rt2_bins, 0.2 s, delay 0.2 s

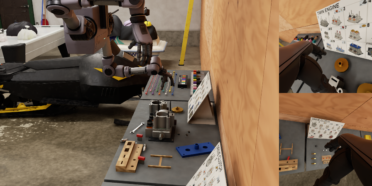R 377 -456 1452, -40 23 -89, 71 -54 -46, 96, tips 15 -12 123, 26 105 124, 5 106 125, -16 106 122, -40 102 103. L 434 405 1022, 2 -1 -100, -59 -81 0, 96, tips 15 12 123, 26 -106 124, 5 -106 125, -11 -41 66, -27 -38 59. Base. Camera 605 -1786 1753, -16 93 -33, 99 16 -2

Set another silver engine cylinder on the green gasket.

0 128 128 128 128 128 128 0 128 128 128 128 128 128 128 128 128 128 128 128 128 128 128 122 132 119 129 129 73 0 128 128 128 128 128 128 128 128 128 128 128 128 128 128 128 128 128 128
